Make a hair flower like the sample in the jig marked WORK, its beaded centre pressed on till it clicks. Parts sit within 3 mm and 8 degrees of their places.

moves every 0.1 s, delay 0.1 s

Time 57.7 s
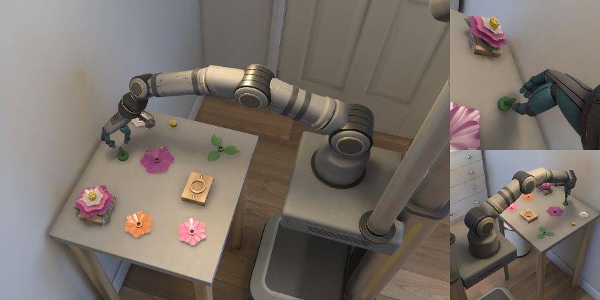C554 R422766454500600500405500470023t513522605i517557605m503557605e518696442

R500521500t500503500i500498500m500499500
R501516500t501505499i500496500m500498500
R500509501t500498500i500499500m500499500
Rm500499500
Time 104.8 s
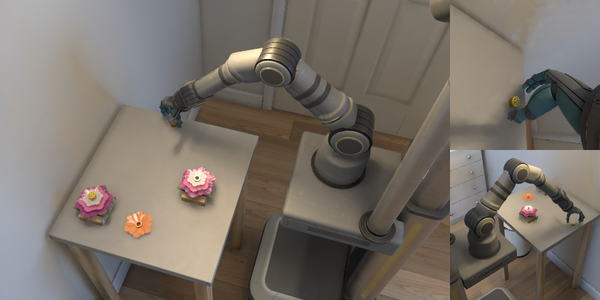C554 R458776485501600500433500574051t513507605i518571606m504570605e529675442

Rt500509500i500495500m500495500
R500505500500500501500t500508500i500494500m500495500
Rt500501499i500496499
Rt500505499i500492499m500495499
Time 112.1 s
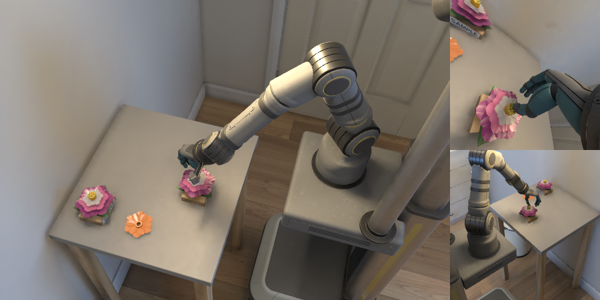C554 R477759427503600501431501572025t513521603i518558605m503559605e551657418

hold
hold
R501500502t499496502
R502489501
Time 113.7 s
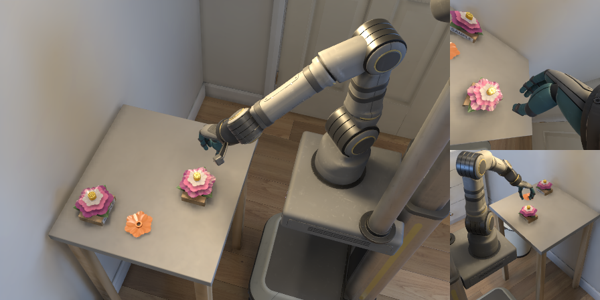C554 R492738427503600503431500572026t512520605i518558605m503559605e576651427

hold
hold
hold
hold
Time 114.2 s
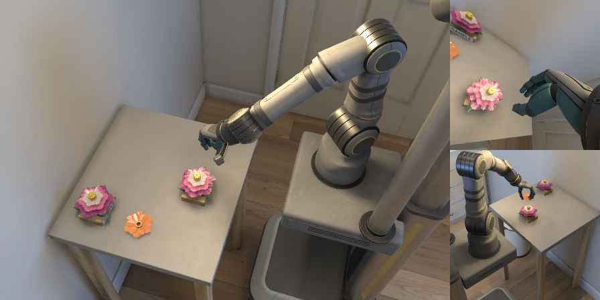C554 R492738427503600503431500572026t512520605i518558605m503559605e576651427

done
